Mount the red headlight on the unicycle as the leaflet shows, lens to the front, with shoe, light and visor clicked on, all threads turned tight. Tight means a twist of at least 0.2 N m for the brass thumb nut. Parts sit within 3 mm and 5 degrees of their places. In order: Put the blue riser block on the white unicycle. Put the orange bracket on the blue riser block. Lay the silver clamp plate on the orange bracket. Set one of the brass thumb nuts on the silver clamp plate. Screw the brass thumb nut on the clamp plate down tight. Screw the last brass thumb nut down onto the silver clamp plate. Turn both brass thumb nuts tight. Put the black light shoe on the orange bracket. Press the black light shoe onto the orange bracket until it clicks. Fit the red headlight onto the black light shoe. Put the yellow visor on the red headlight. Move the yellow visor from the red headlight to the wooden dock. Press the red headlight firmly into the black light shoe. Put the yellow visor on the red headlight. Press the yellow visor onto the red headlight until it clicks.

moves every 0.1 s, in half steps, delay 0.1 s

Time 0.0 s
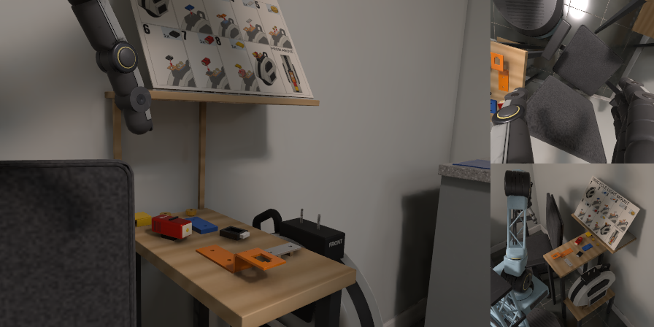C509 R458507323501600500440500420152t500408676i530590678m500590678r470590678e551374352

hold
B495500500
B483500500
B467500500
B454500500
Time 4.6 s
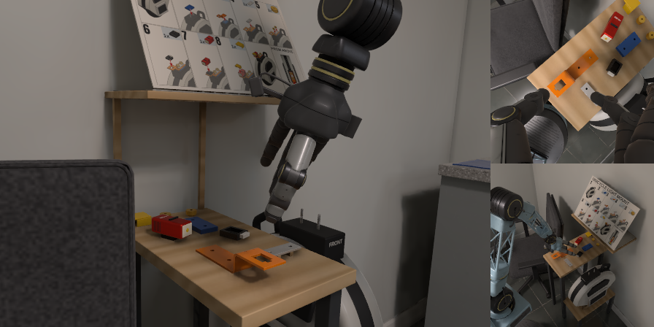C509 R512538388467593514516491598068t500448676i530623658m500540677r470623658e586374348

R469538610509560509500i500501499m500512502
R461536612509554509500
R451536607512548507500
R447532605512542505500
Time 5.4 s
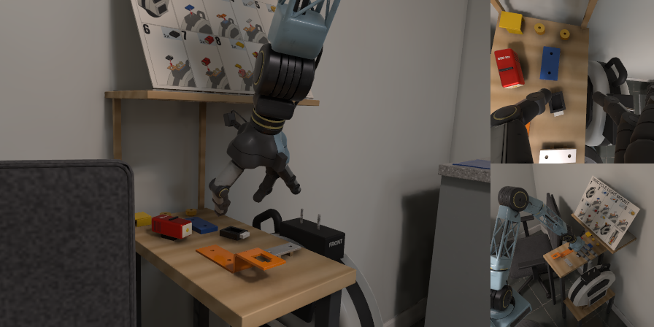C509 R497552434480587544577487562074t500450676i530624657m500547678r470625657e545400340

R457512549506506502500
R474504524504502500500
R487500507
R494500498
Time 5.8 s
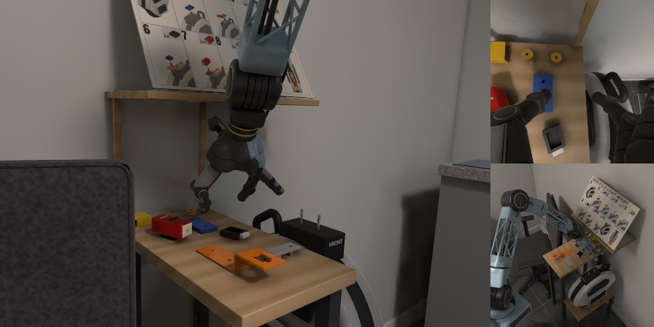C509 R488555445482586549582485556074t500450676i530624657m500547678r470625657e534413337

hold
R498502498
R494512498
R490524497
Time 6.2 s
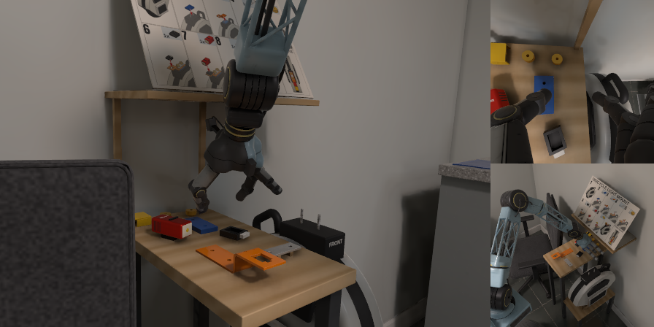C509 R488555445482585549582485556074t500450676i530624657m500547678r470625657e533413336

R492526497
R498520500
R510508505
R519504509
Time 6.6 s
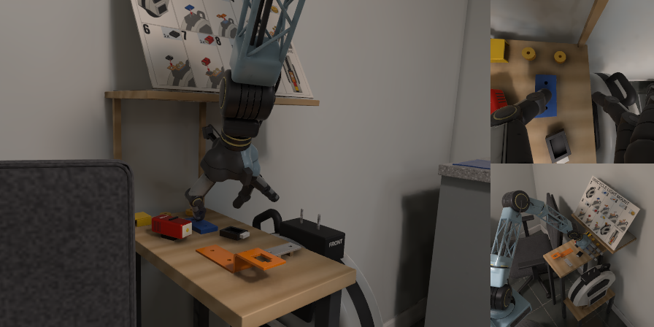C509 R486559445482585549582485556074t500450676i530624657m500547678r470625657e531416338

R533504518
R548504527
R550504529
R542504525
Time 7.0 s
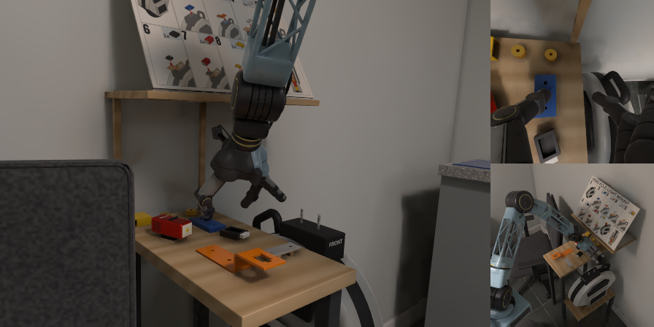C509 R492559448482585549582485556074t500450676i530624657m500547678r470625657e536412346

R527504514t500501501
hold
hold
Rt500502500
